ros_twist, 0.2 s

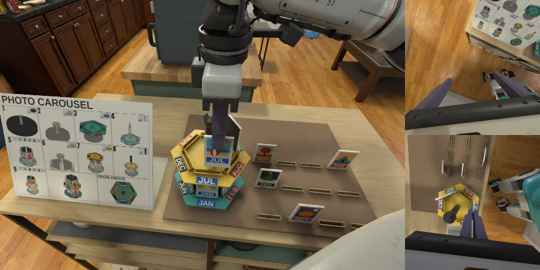R 377 -184 1070, -1 -1 -100, -84 54 0, 5. L 403 363 1175, 0 0 -100, 0 -100 0, 128. Base. Head -26 44. Camera 144 -36 1350, 65 -32 -69, -44 -90 0

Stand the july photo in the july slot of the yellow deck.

right_twist: {linear: {x: 0.046, y: 0.060, z: -0.050}, angular: {x: 0.00, y: 0.00, z: 0.00}}
right_gripper: {position: 0.000}
left_twist: {linear: {x: 0.000, y: 0.000, z: 0.000}, angular: {x: 0.00, y: 0.00, z: 0.00}}
left_gripper: {position: 0.128}
cmd_vel: {linear: {x: 0.000, y: 0.000}, angular: {z: 0.00}}
head: {pan: 0.00, tilt: 0.00}
